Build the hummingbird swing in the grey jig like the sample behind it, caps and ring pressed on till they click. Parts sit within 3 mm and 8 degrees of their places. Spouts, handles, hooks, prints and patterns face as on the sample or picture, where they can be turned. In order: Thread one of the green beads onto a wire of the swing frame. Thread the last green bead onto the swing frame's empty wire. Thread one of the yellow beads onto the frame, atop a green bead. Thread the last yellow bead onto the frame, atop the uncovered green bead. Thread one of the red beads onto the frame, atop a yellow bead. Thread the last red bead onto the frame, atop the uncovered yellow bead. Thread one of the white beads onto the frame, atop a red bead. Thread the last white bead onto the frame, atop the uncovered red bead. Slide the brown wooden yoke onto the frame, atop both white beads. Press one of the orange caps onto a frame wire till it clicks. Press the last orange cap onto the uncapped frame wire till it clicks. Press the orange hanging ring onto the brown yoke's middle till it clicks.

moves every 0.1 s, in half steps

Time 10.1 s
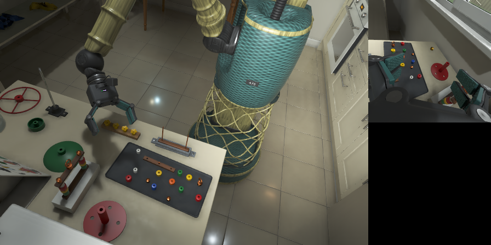C548 R469651376543549424417487445112e498541490

R575524467511512501500e476504533
R573516472508510502500e477504531
R567510479508508502500e478506527
R559504481506508501500e482506525
R551498486504508502500e485504522
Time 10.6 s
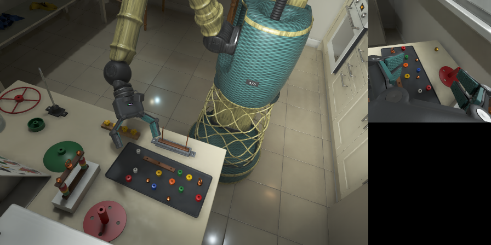C548 R487656368536555425413491452112e492543497

R542496491504506502500e487502518
R531498495e490502511
R517498497e495502506
R507498499500500500500e498502504
Re499500502
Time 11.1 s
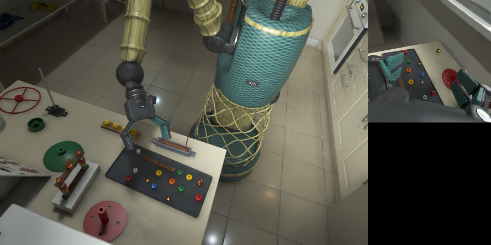C548 R494655367533557425411491455112e490543500

hold
hold
hold
R503502499
R505506494502502501500
R510512487504506500500e494508489
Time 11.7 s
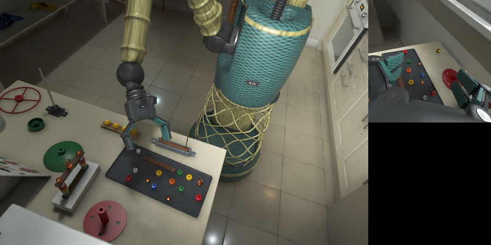C548 R494656366532557425411491455112e490544499

R516520479506508501500e487514485
R522528473507510499500e482520478
R527532466509512500500e482524472
R532536464511516501500e479528468
R537536464512518499500e476532467
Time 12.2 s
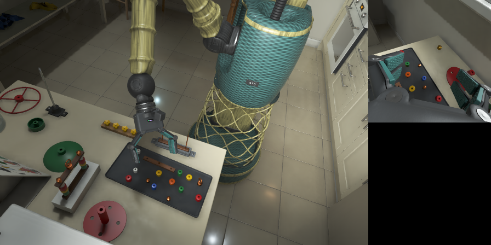C548 R501664359524563426407494464112e486549493

R538538465512520499500e470536464
R540538466512522499500e469542461
R541536469512524497500e467546462
R540530472512526499500e469548463
R539526478512528499500e468550465
